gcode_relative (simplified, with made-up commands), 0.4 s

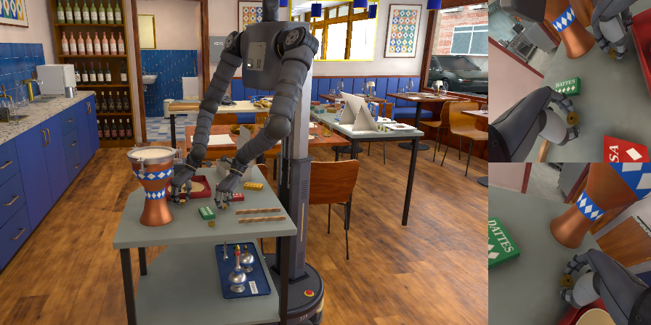R 446 -80 19, 0 0 -100, 98 19 0, 28, tips 16 26 124, 23 69 125, 6 69 125, -10 40 66, -21 39 59. L 315 62 20, 0 0 -100, -96 -28 0, 29, tips 15 -25 124, 23 -68 126, 6 -69 125, -10 -40 66, -21 -39 60. Base. Camera 1029 1344 666, -51 -81 -30, -85 53 0

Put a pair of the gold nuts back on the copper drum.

T1 G91 G1 X0.3 Y-0.4 Z-2.4 A0.0 B0.0 C0.0 S14.3
T1 M100 (thumb) 0.9 13.1 -3.2
T1 M100 (index) -0.3 -7.7 -1.0
T1 M100 (middle) 0.0 -8.2 -1.5
T1 M100 (ring) -0.9 0.0 -1.5
T1 M100 (little) 0.6 -0.3 -0.9
T2 G91 G1 X-0.3 Y-0.1 Z-2.8 A0.0 B0.0 C0.0 S20.0
T2 M100 (thumb) 0.6 -6.7 -1.4
T2 M100 (index) -0.5 4.2 -0.9
T2 M100 (middle) 0.5 3.1 -0.8
